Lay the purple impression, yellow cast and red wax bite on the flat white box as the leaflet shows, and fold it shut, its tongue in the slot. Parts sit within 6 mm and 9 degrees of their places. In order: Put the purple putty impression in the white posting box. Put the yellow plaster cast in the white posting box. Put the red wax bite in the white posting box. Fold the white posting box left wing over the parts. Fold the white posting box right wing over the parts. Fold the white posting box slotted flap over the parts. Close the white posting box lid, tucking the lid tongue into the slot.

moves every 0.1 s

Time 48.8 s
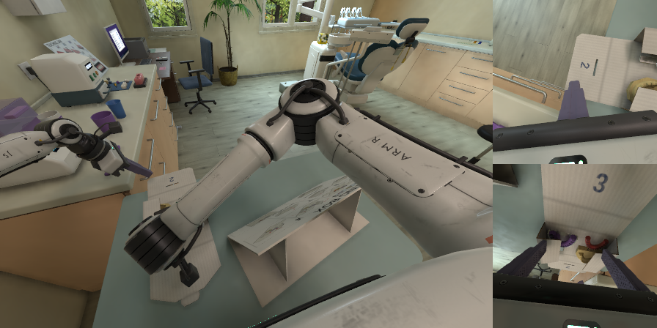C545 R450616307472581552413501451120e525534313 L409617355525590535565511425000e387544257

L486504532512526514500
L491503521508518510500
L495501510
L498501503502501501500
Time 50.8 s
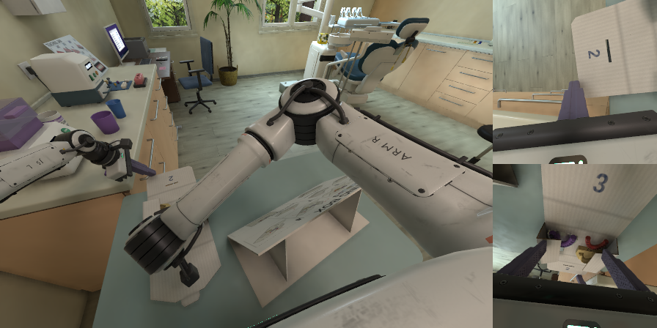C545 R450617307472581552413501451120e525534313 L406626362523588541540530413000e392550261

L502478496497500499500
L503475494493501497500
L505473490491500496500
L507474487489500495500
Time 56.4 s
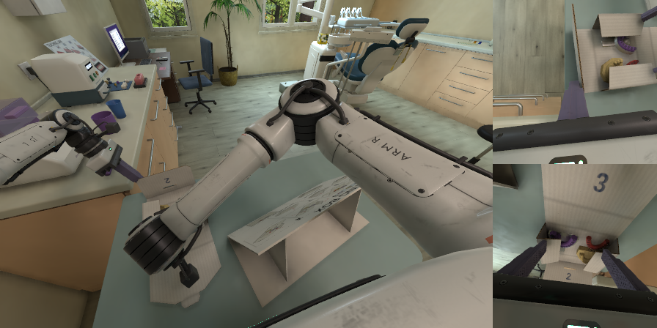C544 R450617306473581551413501451120e525534313 L412618340542591499542480412000e399547268

L505499494
L505503494498500499500
L501510497
L499517500
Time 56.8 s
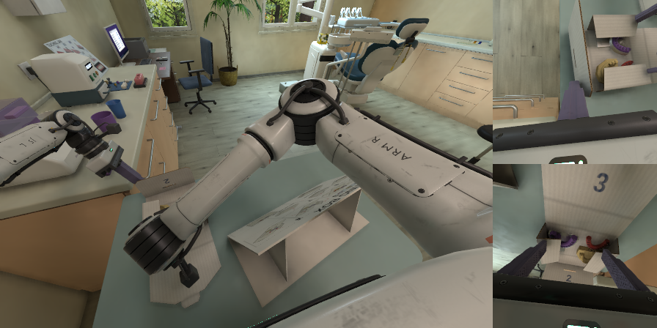C544 R450617306473581551413501451120e525534313 L414619339543590497541478412000e398547267

L499520502500500500500
L499518502501500501500
L499512501
hold
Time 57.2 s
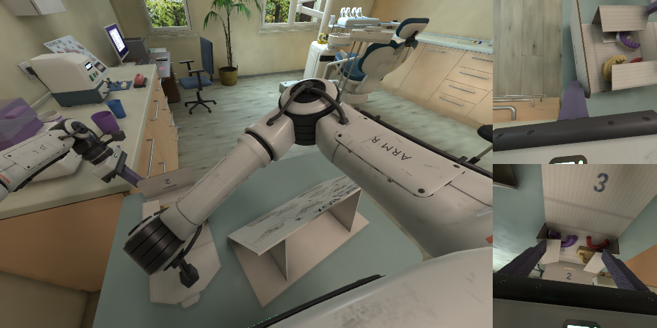C545 R450617306473581551413501451120e525534313 L413625339542591499541479411000e400550268

hold
hold
L500499499501500501500
L501494497
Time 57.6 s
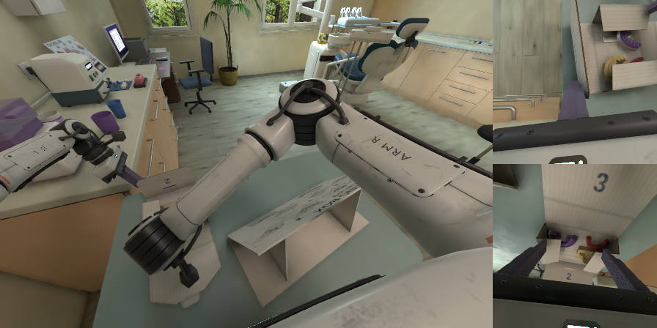C545 R450617306473581551413501451120e525534313 L413624339542591499542480411000e399550267

L502489494503501501500
L503487491504500502500
L505486487504500502500
L506487485503500501500e477487478
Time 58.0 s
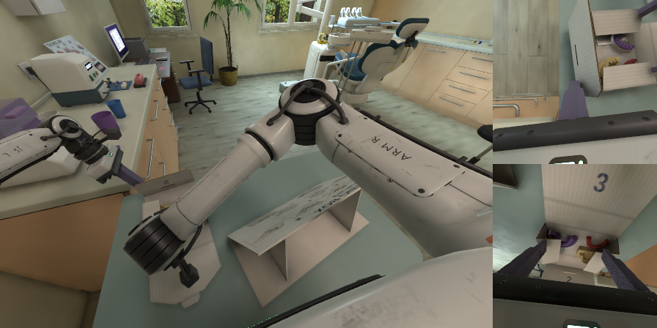C545 R450617306473581551413501451120e525534313 L415619336539592505542487410000e389546259

L507490483503500501500
L508493481503500502500
L509497479503501502500
L509500479503501501500
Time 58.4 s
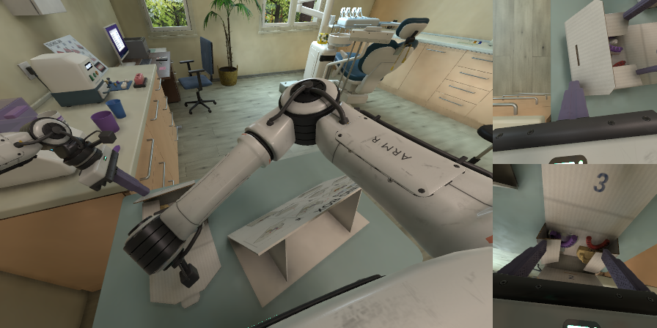C545 R450617306473581551413501451120e525534313 L418615329536593510542494410000e380542249

L508503481504500502500
L506505484504500502500
L504506490502501501500
L502507495
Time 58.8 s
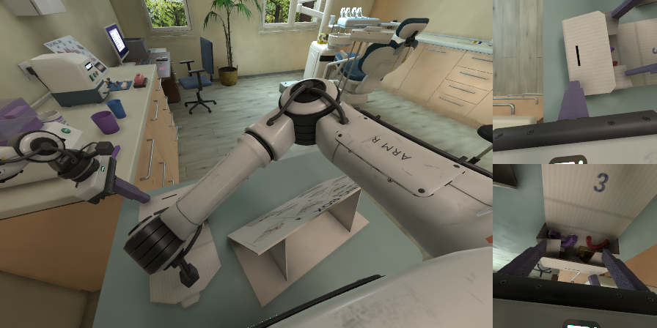C544 R450617306473581551413501451120e525534313 L421615324534593516542500409000e376541242

L500507498
L500508498
L500508498
hold
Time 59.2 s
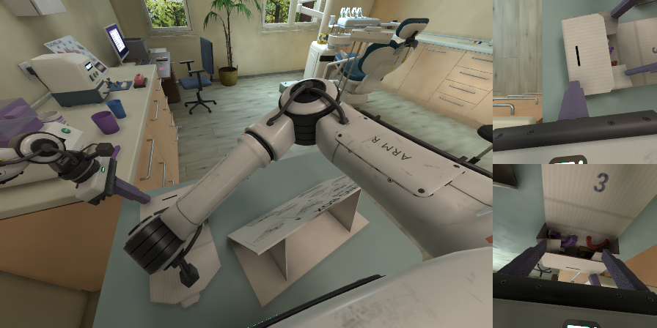C544 R450617306472581551413501451120e525534313 L421615323534593516542500409000e376541242

hold
hold
R499505502 L501506497
R498505501 L501504496
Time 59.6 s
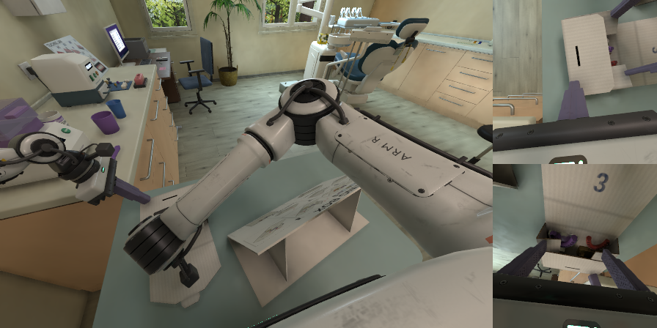C544 R450617306472581551413501451120e525534313 L421615323534593516542500409000e376541242

R497505501 L502504495
R497505501 L502505495
R499504501 L501507496500500500500
R500502501 L500509498
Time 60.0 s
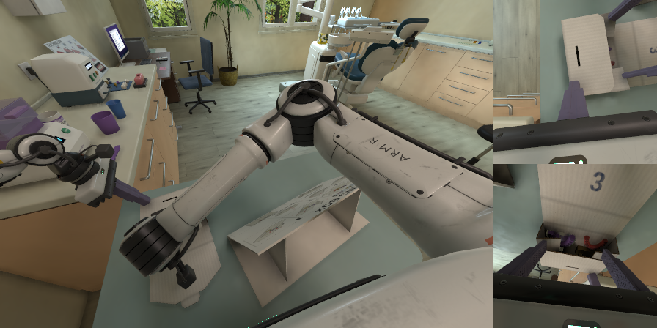C544 R449617306472581551413501451120e524534312 L421615322534593516542501409000e375541241

R504494496
R506487491
R504490493
R502496499
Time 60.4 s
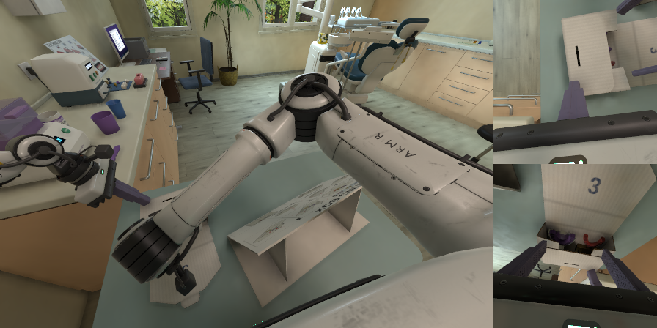C544 R451612303472582551412501452120e524532312 L421615322534593517542501409000e375541240

hold
hold
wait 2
R499501501
R499502502
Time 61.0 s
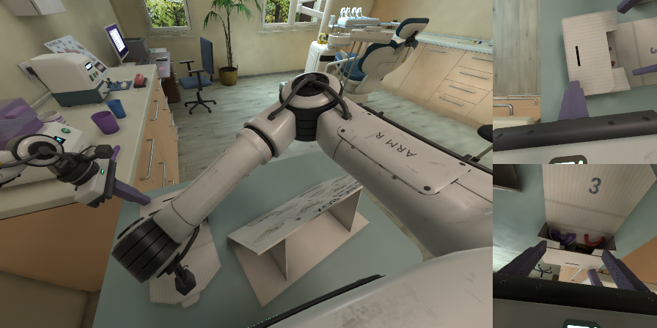C545 R451612303473582551412501452120e525532313 L421615322534593517542501409000e375541240

hold
R499501501
hold
hold
Re498489498
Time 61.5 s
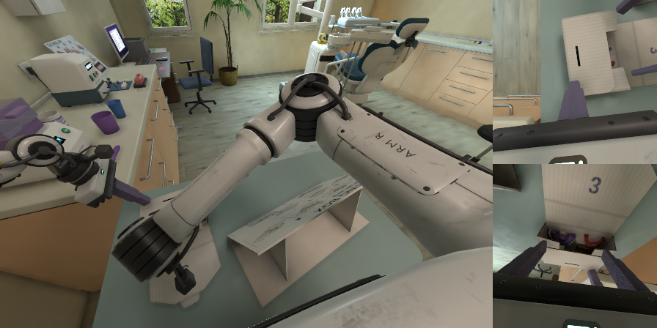C545 R451613303473582551412501452120e524532312 L421615322534593517542501409000e375541240

Re492478493
Re491468490
Re490466487
Re488469484
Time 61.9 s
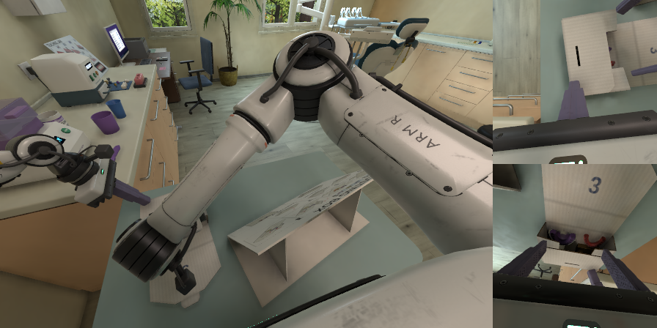C544 R451613303472581551412501452120e521520308 L421615322534593517542501409000e375541240

Re488469482
Re492477486
hold
hold
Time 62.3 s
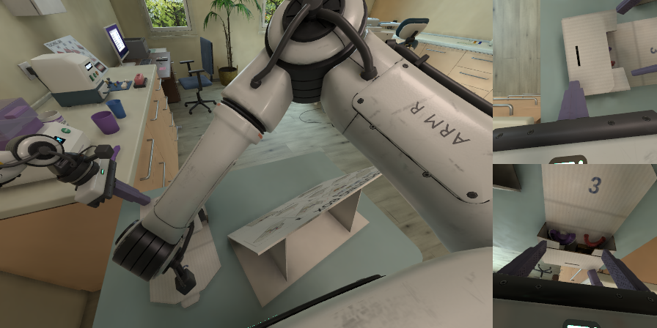C544 R451613303473582551412501452120e517511303 L421615322534593517542501409000e375541240

R501500502499500500500
R509500507497500501500
R516500513494500503500
R515503516492499505500
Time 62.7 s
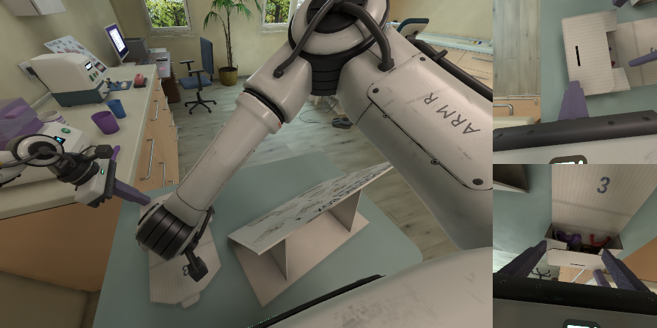C544 R455612307470584546412495452120e524510307 L421615322534593517542501409000e375541240

R511508514491498507500
R503510508493498505500
R495509502
R489506498499500499500
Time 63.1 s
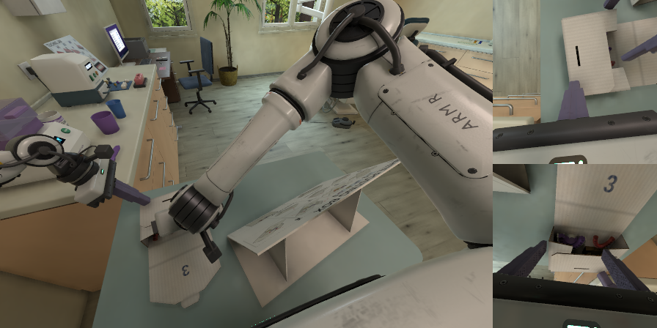C545 R455616309464585538414486451120e533513312 L421615322534593517542501409000e375541240

R489502496
R493500496499500499500
R498499497498501499500
R504493493498502497500
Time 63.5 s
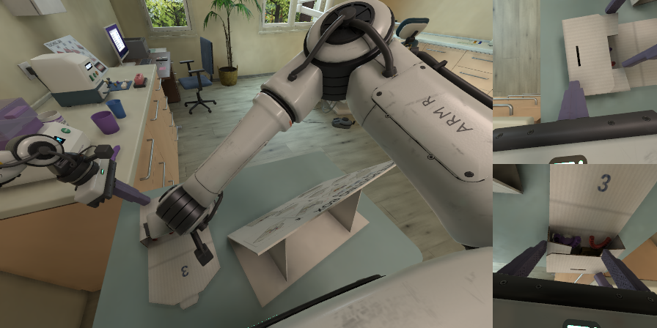C545 R454616308467587537413487452120e530514311 L421615322534593516542501409000e375541240

R509489488497504495460
R508492484494510497500e495491494
R506498481490519501500e496499498
R505501475486528504500e495506500
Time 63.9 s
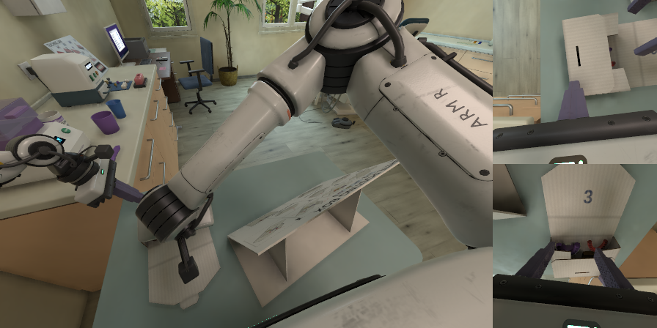C544 R457613300475591533405484473080e529511309 L421615322534593517542501409000e375541240

R506502470484535505500
R507502467483538504500
R507502466484538503500
R507502466485539501500
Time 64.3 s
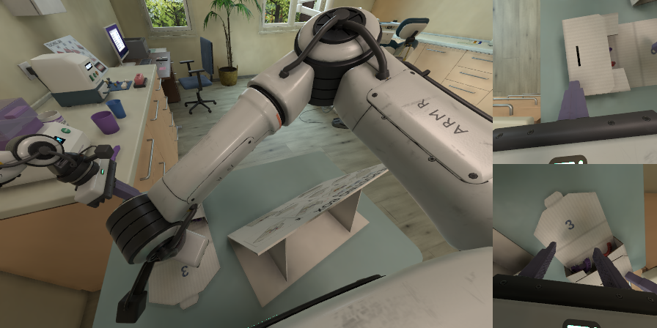C545 R460613285485597521408479533080e526515310 L421615322534593517542501409000e375541240

R507504467485539500500e491508498
R506510470486540499500
R505515474488539498500
R504517479491533498500
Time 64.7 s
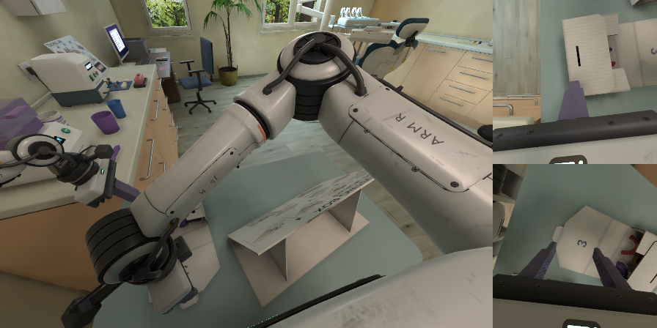C545 R463618272496600508442491581080e521520309 L421615322534593517542501409000e375541240

R503515486493526498500
R502509493496514498500
R500504498499504499500
hold
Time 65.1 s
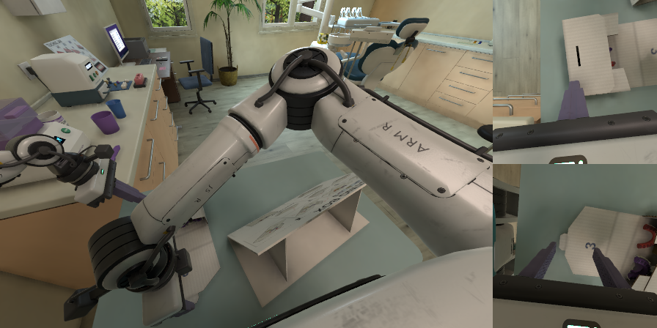C545 R464621269499600504458496591080e519524308 L421615322534593517542501409000e375541240

R500500501
R500502501
R499513500499501501500
R498524499
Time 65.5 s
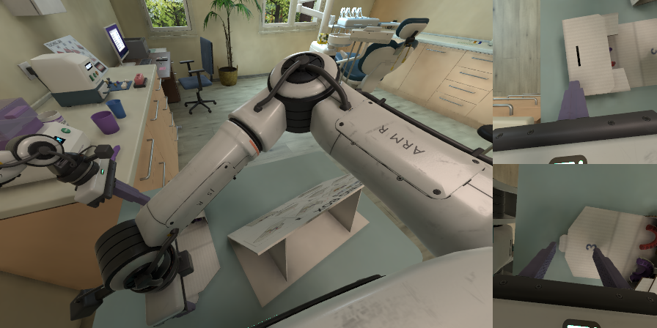C544 R464625269498600503459496591080e519525309 L421615322534593517542501409000e375541240

R498525500
R499520501
R499512501
R500508501500500500479
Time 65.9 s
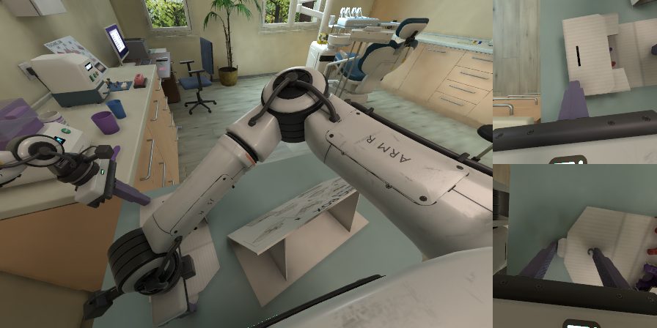C544 R463630269498600503459497591080e517529308 L421615322534593517542501409000e375541241

hold
hold
hold
hold
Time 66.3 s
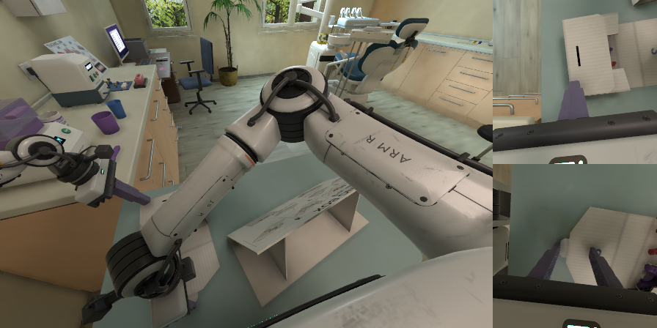C544 R463630268498600504458496591063e517529308 L421615322534593517542502409000e375541241

hold
R498508504499500500493
R498507505497500499500
R498505506495501498500
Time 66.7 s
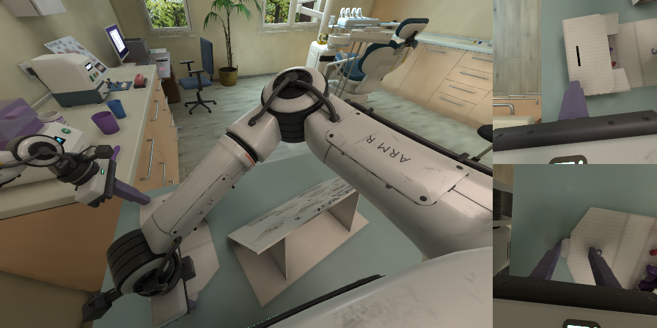C544 R464630268499600501458499591060e517529309 L421615323534593517542502409000e375541241

R497503506493501497500
R497501507493501497500
R497500507495501498506
R497500508
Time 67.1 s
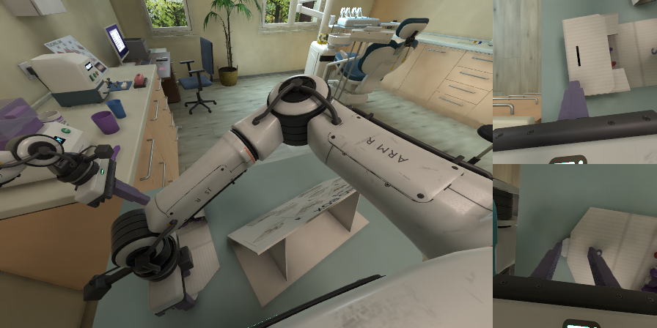C544 R464629268504600491458509590057e520532310 L421615322534593517542502409000e375541240

R496499509
R496498510
R494498512
R496499508
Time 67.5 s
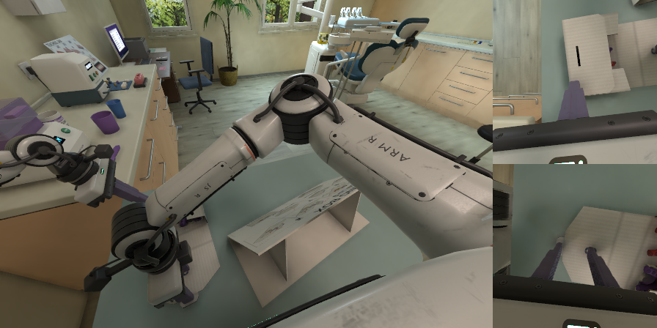C545 R462628271503600493459508591055e521532310 L421615322534593517542501409000e375541240

R497500506
R498501506
R498504505502500501500
R498506504504500502500
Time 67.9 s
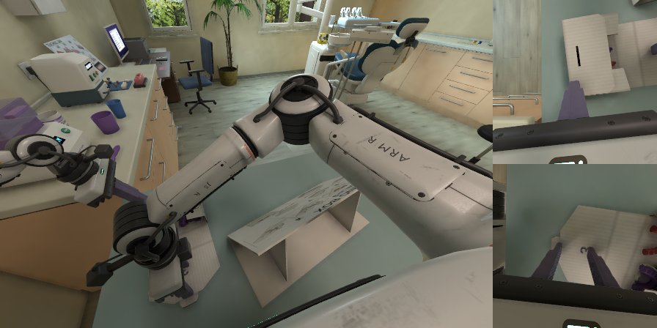C545 R462629273502600495459506591055e521532310 L421615322534593517542501409000e375541240

R498505502
R499504502
R499504502
R499503502
R500494500
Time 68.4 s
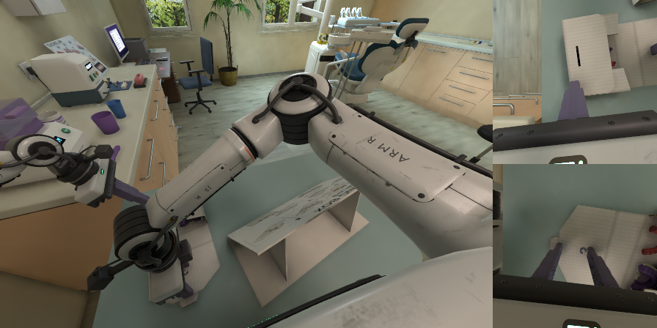C544 R461629273501600497459503591055e520532310 L421615322534593517542502409000e375541240

R501484497499500499460
R504480490495500498460
R507483485493500497460
R510491482496501498500e500494499
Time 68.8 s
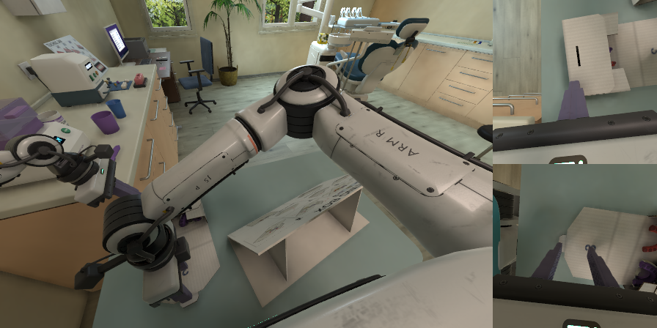C545 R463622270503600491459510591052e522529311 L421615322534593517542501409000e375541240

R511498479500502500460
R512501479502503501470
R510501482502503501500
R506501490
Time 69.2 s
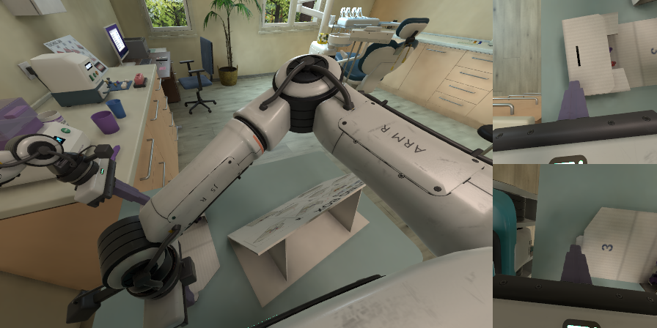C545 R468621261502600493463507592000e521525309 L421615322534593517542501409000e375541240

hold
hold
hold
hold
hold
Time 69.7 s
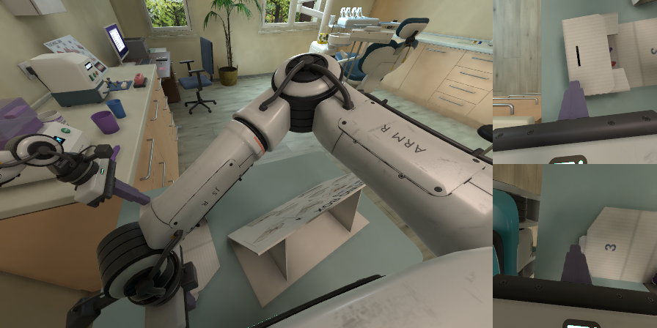C545 R469622260502600493463507593000e521525309 L421615322534593517542501409000e375541240

R496500507502499501540
R492499512504498501540
R491499514505498501540
R491500514505498502540
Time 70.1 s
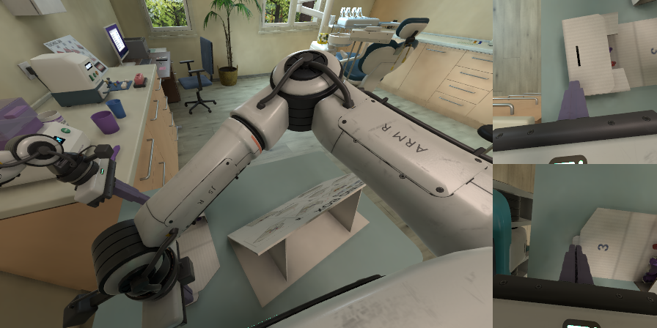C545 R466621264501600498461503592013e520524309 L421615322534593517542501409000e375541240

R492500515505498502540
R492499514504498502540
R495500509503499501527
hold
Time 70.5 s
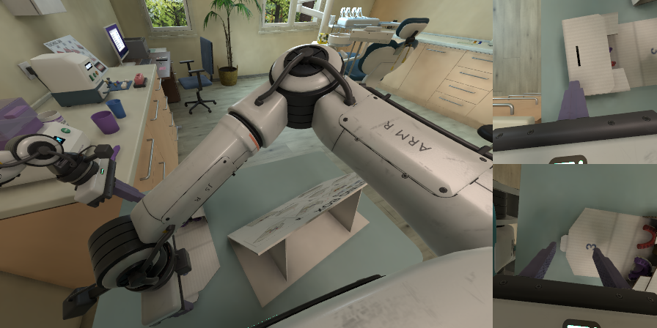C545 R463621269498600504459496591080e519523308 L421615322534593517542501409000e375541240

R499500501
hold
R500502500
R500514500499499500500
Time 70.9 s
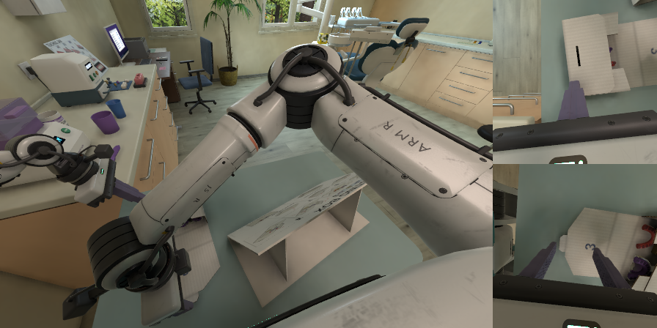C545 R463622269498600504459496591080e519523308 L421615322534593517542501409000e375541240

R500525500
R500525501
R500520501
R499512501
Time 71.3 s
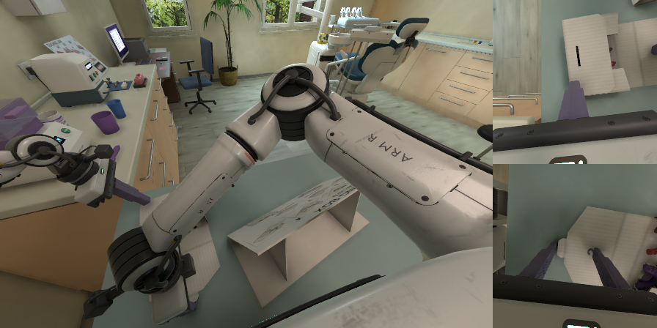C544 R463630270498600503458497591080e517528308 L421615322534593517542502409000e375541240

R499508500500500500479
hold
hold
hold
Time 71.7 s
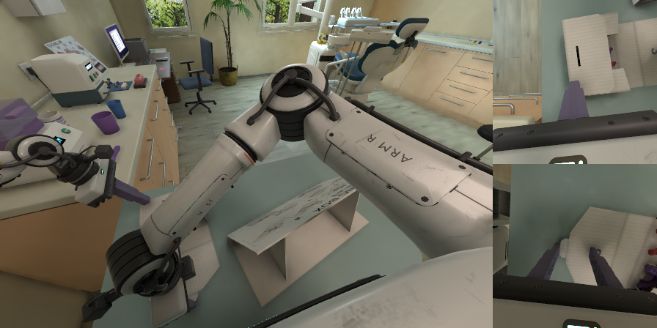C544 R463630269498600504458496591063e517528308 L421615323533593518542502409000e375541241

hold
hold
R498508505499500500493
R497507505497500499500
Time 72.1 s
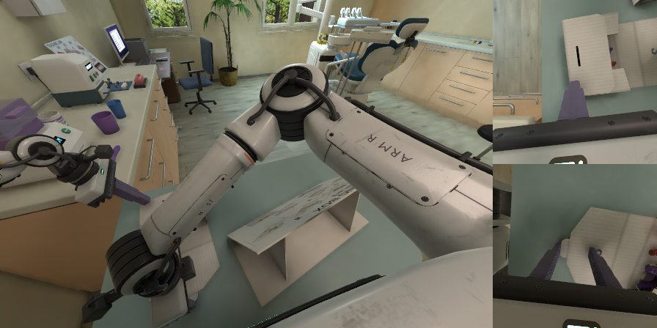C544 R463630269499600503458497591060e517528308 L421615323533593518542502409000e375541241

R497505507495500498500
R496503507493500497500
R496502508494500497500
R496501508496501499507
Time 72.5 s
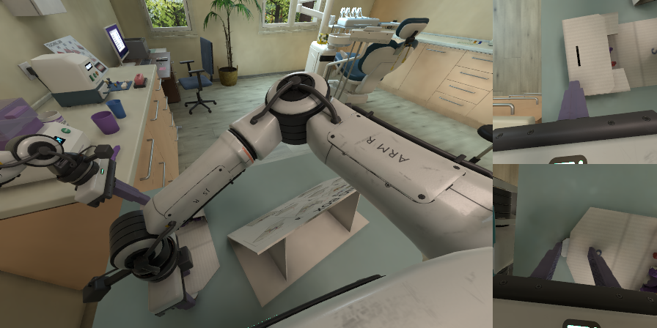C544 R463629269504600492458509590057e519531310 L421615322534593518542502409000e375541240

R496500509
R495499510
R495498511
R494499512
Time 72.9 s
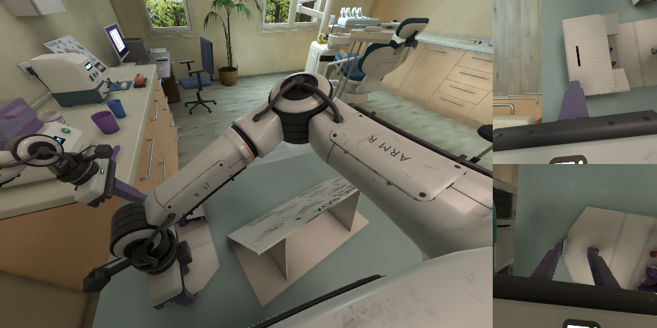C544 R463627270504600491458509590057e520531310 L421615322534593517542502409000e375541240

R495501511502500501500
R496502509
R496503508
R497505508503500501500
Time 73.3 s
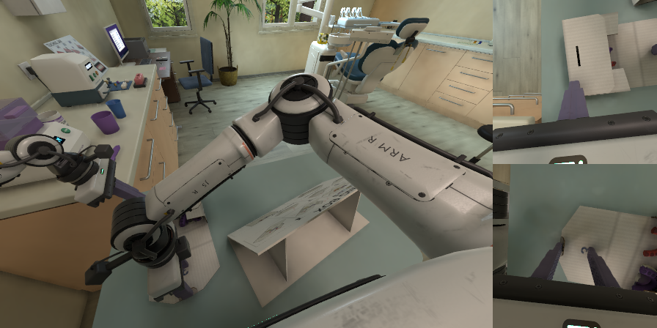C545 R461628273503600492458508590056e520532310 L421615322534593517542502409000e375541240

R497506506504500502500
R498505504
R499505503
R499505503501500500500
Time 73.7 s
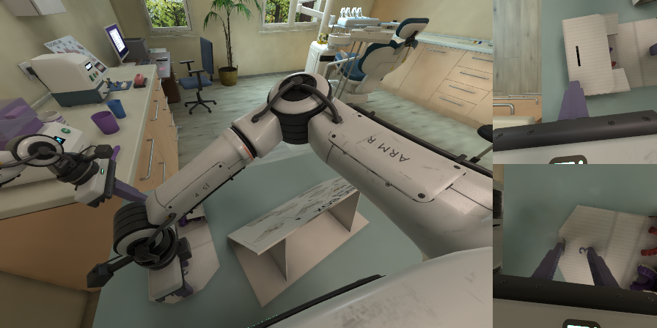C544 R461629274502600495458505591055e520531310 L421615322534593517542502409000e375541240

R499503503
R500495501
R502485497500500500460
R504480491496500498460
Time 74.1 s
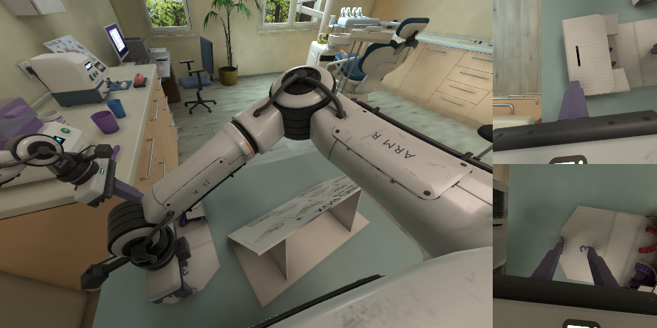C545 R462625273502600495458505591056e520529310 L421615322534593517542501409000e375541240

R507483485493500497460e503495501
R509491482496502498500e500493499
R512497479500503500460
R512501479502502501470
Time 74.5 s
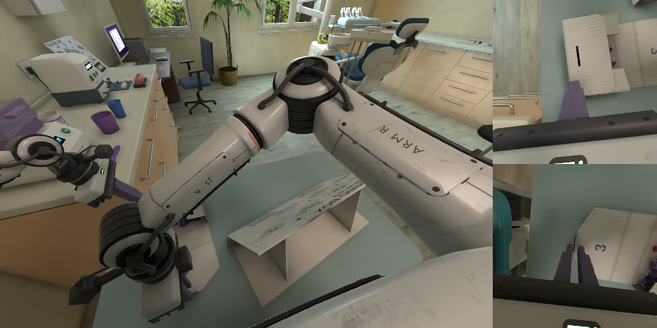C545 R466622264504600491461509591002e521526310 L421615322534593517542501409000e375541240

R510501483502502501500
R506501490
hold
hold
hold
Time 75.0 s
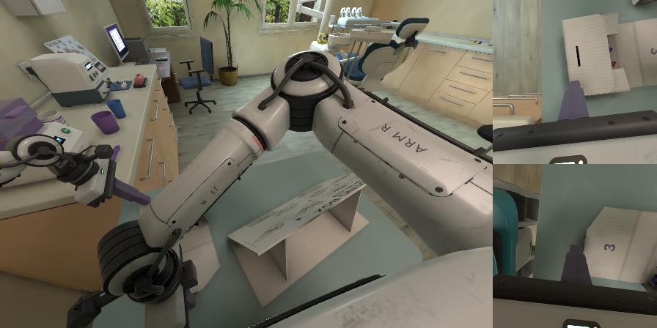C545 R469622261503600493462508592000e520525309 L421615322534593517542501409000e375541240

R499510500501501500500
R499519501
R499521501
R498517502
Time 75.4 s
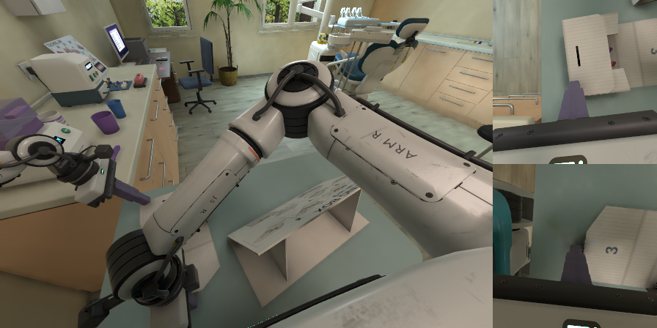C545 R468628261503600494463507593000e518528309 L421615322534593517542501409000e375541240

R498510504
R497504506
R497502508
R496502509
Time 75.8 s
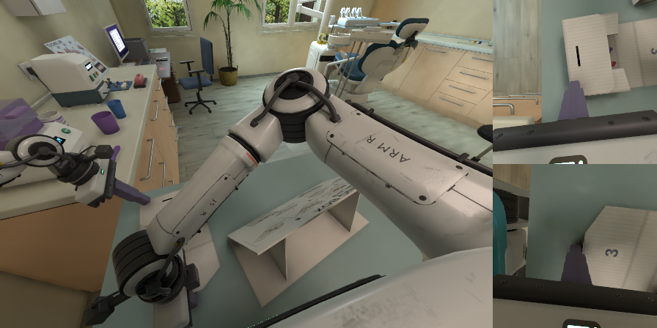C544 R468630262503600493462507592000e518530309 L421615322534593517542502409000e375541240

R497501507
R498500506
R498497504500501503500
R498494504498501507500
